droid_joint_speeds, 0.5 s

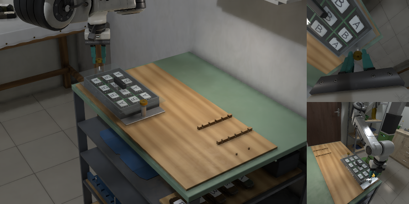R joints -27 78 -107 54 -90 69 -163, 645 504 104, 0 0 -100, -91 40 0, 27. Torso joints 495. Base. Camera 73 -993 871, 41 75 -52, 88 -47 1

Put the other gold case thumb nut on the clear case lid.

[-0.04, -0.07, -0.01, -0.10, -0.01, -0.05, -0.05, 0.80, 0.000, 0.000, 0.000, 0.000]
